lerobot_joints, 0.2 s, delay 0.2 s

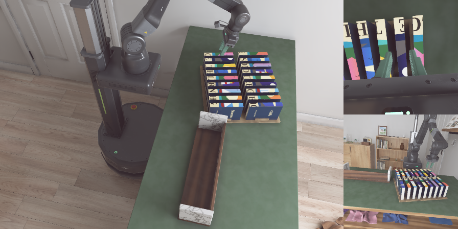R joints -23 41 83 3 72 8, 498 130 182, -27 -7 -96, -24 97 0, 33. Torso joints 504. Base. Camera 531 -1148 1281, -14 59 -80, 97 23 0
{"j1.pos": -23.4, "j2.pos": 41.0, "j3.pos": 82.9, "j4.pos": 2.7, "j5.pos": 72.0, "j6.pos": 8.1, "grip.pos": 30, "t1.pos": 503.9, "forward.pos": 0.0, "left.pos": 0.0, "turn_left.pos": 0.0}

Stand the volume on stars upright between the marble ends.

{"j1.pos": -23.4, "j2.pos": 46.1, "j3.pos": 84.8, "j4.pos": 2.7, "j5.pos": 65.0, "j6.pos": 7.3, "grip.pos": 30, "t1.pos": 503.8, "forward.pos": -0.1, "left.pos": 0.0, "turn_left.pos": 0.0}
